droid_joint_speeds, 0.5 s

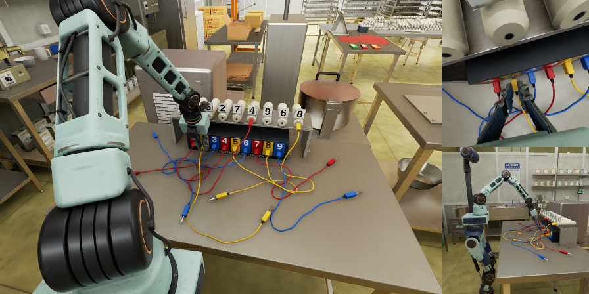R joints -24 47 -27 102 48 20 -31, 622 18 905, 34 -4 -94, -8 -100 1, 14. Torso joints 424. Base. Camera -110 -181 1465, 79 13 -60, 14 -99 -3

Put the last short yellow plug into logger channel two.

[0.04, 0.08, 0.00, -0.14, 0.00, 0.02, 0.03, 1.00, 0.000, -0.001, 0.000, 0.000]
